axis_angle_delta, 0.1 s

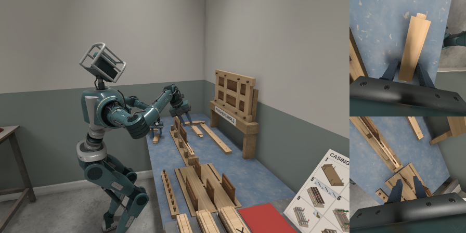R 405 -399 290, 41 -10 -91, 74 -55 39, 30. L 403 84 19, 0 0 -100, -86 50 0, 49. Base. Camera -124 -1293 692, 43 84 -33, 89 -46 -3

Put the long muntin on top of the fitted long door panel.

right position: 0.0 0.0 0.0
left position: 0.0 0.0 -0.8; rotation: -0.22 -0.95 -0.21 0.1; gripper: 4.6
base: 0.0 0.0 0.0
